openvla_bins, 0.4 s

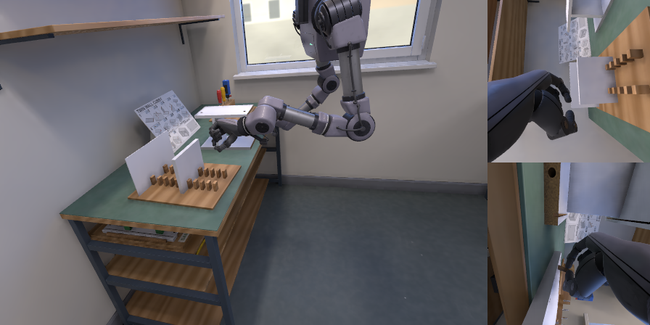R 59 -219 1639, -17 5 98, -98 -5 -17, 0, tips 14 38 108, 22 54 109, 5 44 63, -12 42 56, -28 40 52. L -112 -56 965, -73 68 12, 41 57 -71, 6, tips 16 -31 108, 22 -62 110, 5 -43 74, -11 -40 66, -27 -38 59. Base. Camera 1417, -11 -88 -47

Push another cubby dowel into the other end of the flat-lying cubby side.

129 129 124 152 123 131 0 128 125 129 128 130 130 128 129 128 128 129 128 128 129 127 128 128 128 128 128 128 18 128 128 128 128 128 128 128 128 128 128 128 128 128 128 128 128 128 128
